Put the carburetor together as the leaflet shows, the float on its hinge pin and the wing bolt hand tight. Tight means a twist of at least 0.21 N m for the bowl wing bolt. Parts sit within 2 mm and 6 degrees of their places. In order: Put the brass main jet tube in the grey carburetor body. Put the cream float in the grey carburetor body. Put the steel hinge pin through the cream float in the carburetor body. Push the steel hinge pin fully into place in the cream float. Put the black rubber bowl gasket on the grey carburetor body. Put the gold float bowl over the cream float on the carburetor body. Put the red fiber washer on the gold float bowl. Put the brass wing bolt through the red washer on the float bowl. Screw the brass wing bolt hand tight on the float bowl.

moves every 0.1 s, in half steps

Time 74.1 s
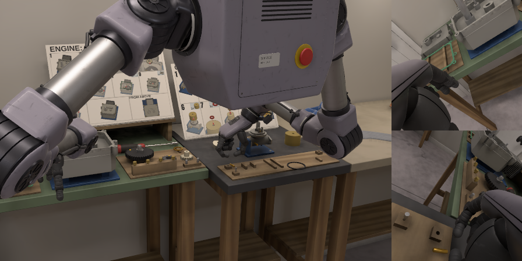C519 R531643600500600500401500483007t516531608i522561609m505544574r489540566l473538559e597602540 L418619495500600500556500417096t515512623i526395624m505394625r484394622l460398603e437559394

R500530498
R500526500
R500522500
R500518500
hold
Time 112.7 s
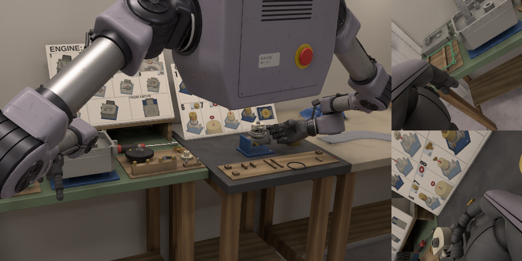C519 R565627634405493468470553579000t516538608i521553610m505544566r488541559l473539554e626575561 L418619495500600500556500417096t515512623i526395624m505394625r484394622l460398603e437559394

R494500497
R492500497
R492500497
hold
hold
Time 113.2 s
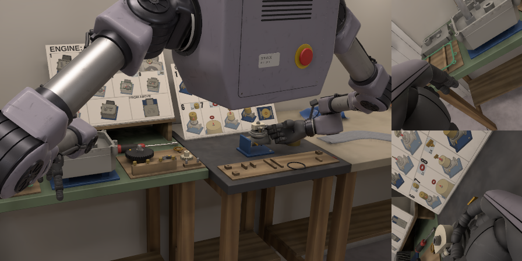C519 R563627634405493468470553579000t516538608i521553610m505544566r488541559l473539554e626575561 L418619495500600500556500417096t515512623i526395624m505394625r484394622l460398603e437559394

hold
Rt501502500i500498499
R500502498t499500500i500499500
Rt500499500i500501500
hold
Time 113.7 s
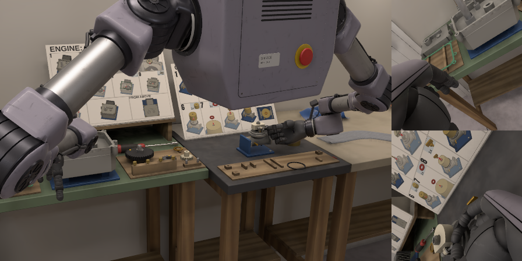C519 R563628633405493468470553579000t515538608i521553610m505544566r488541559l473539554e626575561 L418619495500600500556500417096t515512623i526395624m505394625r484394622l460398603e437559394

Rt500498500i500502500
Rt500498500i500502500
R500500500t500495500i500505500
Rt500495500i501507500m500500504r500500502l500499503
Rm500500506r500500504l500499504
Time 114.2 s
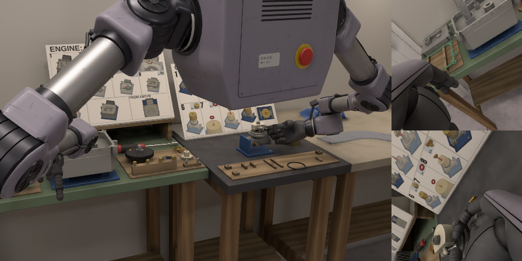C519 R563628633405493468470553579005t515532608i522560610m505543569r488541560l473538556e626575561 L418619495500600500556500417096t515512623i526395624m505394625r484394622l460398603e437559394

Rm500500506r500500505l500499504
Rr500500505
Rm500500502r500500505
Rm500500502r500499505l500500501
hold
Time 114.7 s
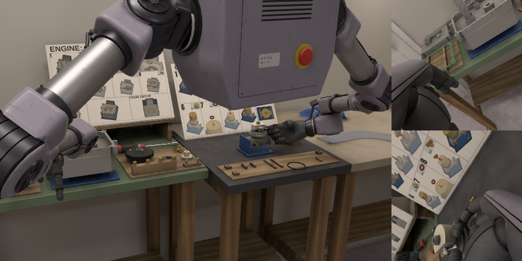C519 R563627633405493468470553579006t515531608i522562610m505543574r489540569l473537559e626575561 L418619495500600500556500417096t515512623i526395624m505394625r484394622l460398603e437559394

hold
R506500503t500497500i500503499m500501501
R513500504t500499500i500501499
R519498508t500496500i500504500r500500498
R521496507t500493500i500507500m500500499r500500497
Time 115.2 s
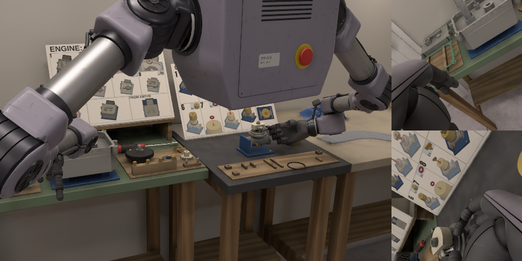C519 R566627634405493468470553579011t515528608i523565609m505544575r489540568l473537559e626574561 L418619495500600500556500417096t515512623i526395624m505394625r484394622l460398603e437559394

R521492507t500490500i501510500
R519490508504500498500t500490500i501510500
R513492508509502495500t500489505i501510505
R507494509515502494500t500489509i501509509
R501496508517502494500t500489512i501511512
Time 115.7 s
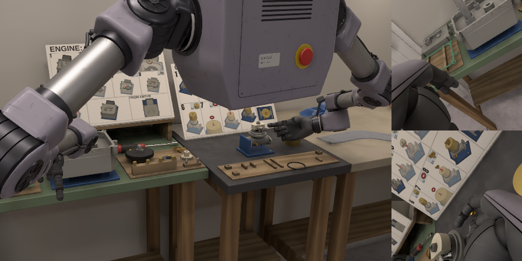C519 R570626637405499469472548583037t515511615i524582617m505544574r489540567l473537559e627572562 L418619495500600500556500417096t515512623i526395624m505394625r484394622l460398603e437559394

R499496508519504494500t500490511i500506510
R499496508519504492500i500504506
R501496508519504492500i500503503
R499496510519504494500t500499501
R501498508519504494500t500499500
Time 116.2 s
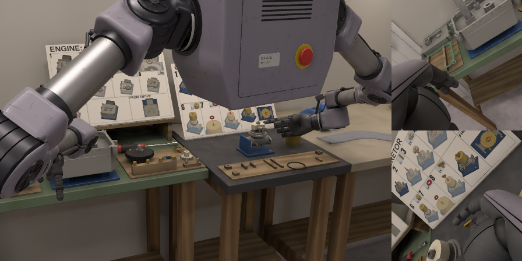C519 R569625639404510473478534591050t515502625i524591626m505544574r489540567l473537559e630570562 L418619495500600500556500417096t515512623i526395624m505394625r484394622l460398603e437559394

R501496508517504492500
R501496508517504492500
R499496508519504492500
R499498506519502494500
R501498508519502494500
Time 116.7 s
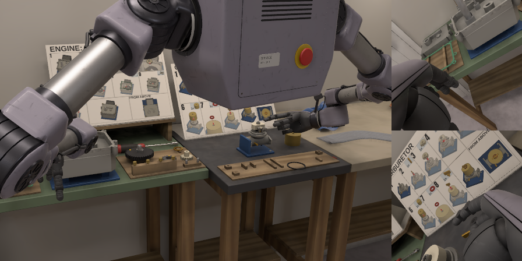C519 R570625641405521478482520596050t515502624i524591626m505544574r489540567l473537559e632568561 L418619495500600500556500417096t515512623i526395624m505394625r484394622l460398603e437559394

R500500514517504494500
R498508518515504494500
R499516522513502494500
R496516519
R493510511504502498500
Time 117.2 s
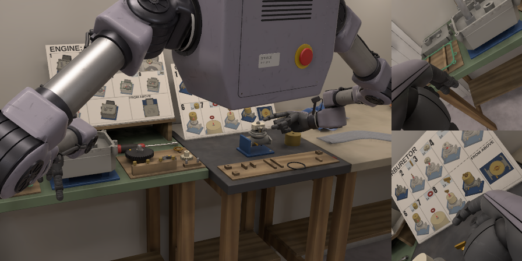C519 R569627646405527483485510598050t515502624i524591626m505544574r489540567l473537559e629571562 L418619495500600500556500417096t515512623i526395624m505394625r484394622l460398603e437559394

R492506503
R494504499
R492502497
R489502495
R489502495
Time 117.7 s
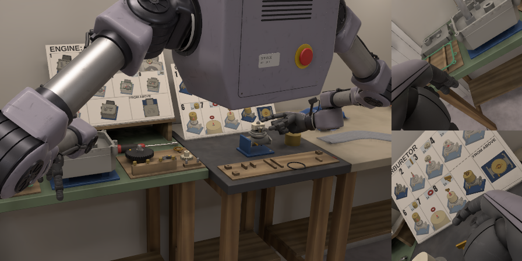C519 R567628645405528483486509598050t515502624i524591626m505544574r489540567l473537559e628572562 L418619495500600500556500417096t515512623i526395624m505394625r484394622l460398603e437559394

R489500495
R489498495
R489496495
R492496497
R490498497
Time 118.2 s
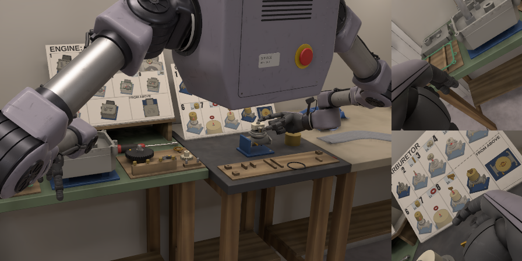C519 R564628644405528483486510598050t515502624i524591626m505544574r489540567l473537559e629572561 L418619495500600500556500417096t515512623i526395624m505394625r484394622l460398603e437559394

R489500495
R489500495
hold
hold
hold
R515498506502500500500
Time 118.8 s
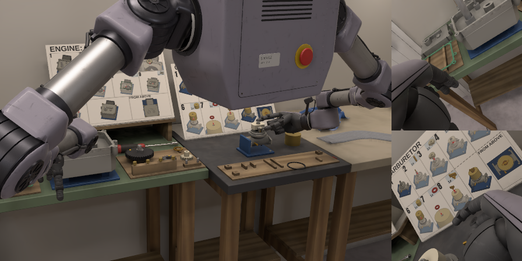C519 R563628644405528483485509598050t514502624i524591626m505544574r489540567l473537559e629572560 L418619495500600500556500417096t515512623i526395624m505394625r484394622l460398603e437559394

R534496514500498498500t501501500
R539496519495492489500t501505496i500497497
R533496518489486477500t501505495
R522498515484484468500t500505493i500496494
R515500510483486460500i500496496
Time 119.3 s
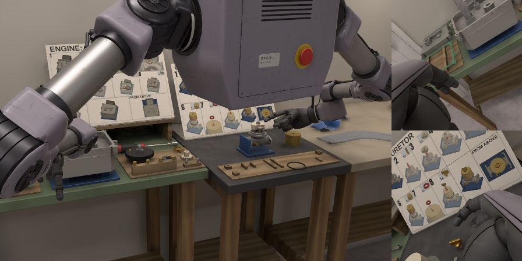C519 R571627647412539473479519596042t516508619i524586622m505544574r489540567l473537559e629568565 L418619495500600500556500417096t515512623i526395624m505394625r484394622l460398603e437559394

R511504505484490456500t500508500i499491499m500500499r500500498l500500499
R506506497488492453500t500500498i500500498m500499500r500500499l500500501
R504510485490496453500t500504499i500497499m500499500l500501500
R503512473492500453500t500511498i499489498m500500497r500501498l500501498
R503514459492506453500t500498499i500501498m500501500r500500501l500499500
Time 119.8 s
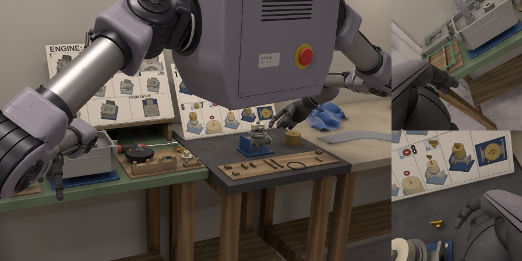C519 R574630645435567463486537592029t515516616i523577619m505543573r489540565l473538559e631565564 L418619495500600500556500417096t515512623i526395624m505394625r484394622l460398603e437559394

R504514451494510452500t500499500i500500499r500500501l500499500
R507514441498514454500t500504499i500497499m500500498r500500498l500500498
R508514436502516455500t500496500i501504500m500500501r500500501l500500501
R511516428509516457500r500500501
R511518424515518458500t500493500i501507499l500500502
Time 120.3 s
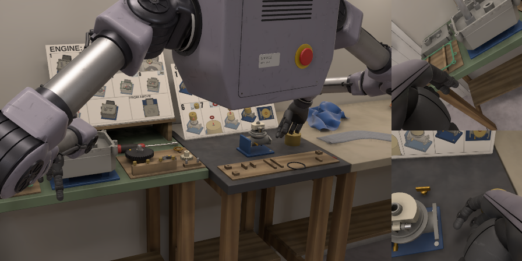C519 R576635630463588469513538592034t515513616i524581618m505544574r489540566l473537559e638563555 L418619495500600500556500417096t515512623i526395624m505394625r484394622l460398603e437559394

R514516418522520463500
R517512413526520464500
R523506410526520466500
R525502410524520467500
R526506420519520471500
